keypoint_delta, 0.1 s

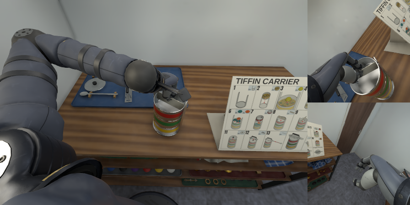R 556 219 -214, 18 94 30, 85 -30 43, 26, tips 15 26 124, 24 67 125, 6 67 125, -10 40 66, -21 39 59. L 58 363 345, 10 99 12, -54 16 -83, 0, tips 15 -41 123, 24 -51 126, 6 -52 125, -10 -43 56, -22 -42 51. Head 30 49. Camera 542, 0 75 66, 100 0 0

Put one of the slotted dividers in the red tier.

R500500500500500500500500500t500500500i500499500m500500501r500500500l500500500 L498501498500500500500500500t506466480i494521489m498517490r500501500l500500500
